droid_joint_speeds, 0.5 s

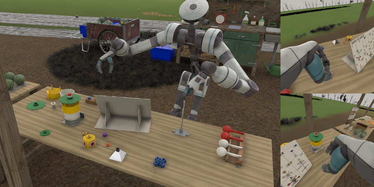R joints 58 57 -23 111 40 -90 79, 746 -421 341, 26 27 -93, 70 -71 -1, 50, tips 21 23 153, 30 93 154, 6 93 154. L joints 43 51 -13 125 53 -80 56, 645 256 294, 6 -43 -90, -99 -16 1, 12, tips 24 -35 133, 26 -79 135, 9 -56 80. Torso joints 508. Base. Camera 2101 914 1085, -72 -52 -45, -59 81 1

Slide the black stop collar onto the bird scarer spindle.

[0.00, 0.00, 0.00, 0.00, 0.00, 0.00, 0.00, 0.58, 0.000, 0.000, 0.000, 0.000, 0.000, 0.000, 0.000, 0.000, 0.000, 0.06, 0.02, 0.03, -0.24, 0.04, 0.07, -0.14, 1.00, 0.001, -0.002, 0.000, 0.002, 0.003, -0.001, 0.000, -0.002, -0.002, 0.000, 0.000, 0.000, 0.000]
